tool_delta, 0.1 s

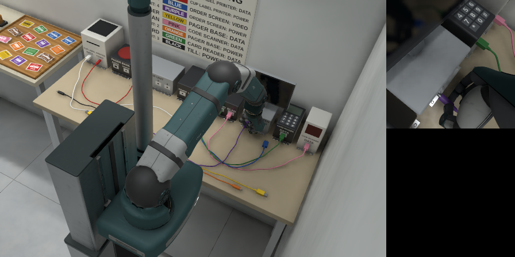R 281 1163 1080, -44 80 41, 75 58 -33, 0, tips 18 36 106, 19 55 108, 7 45 64. Base. Camera 2039, 5 74 67, 100 -6 0

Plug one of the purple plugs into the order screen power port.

R502500502500500500501t501519488i505481486m500500499 B500500500
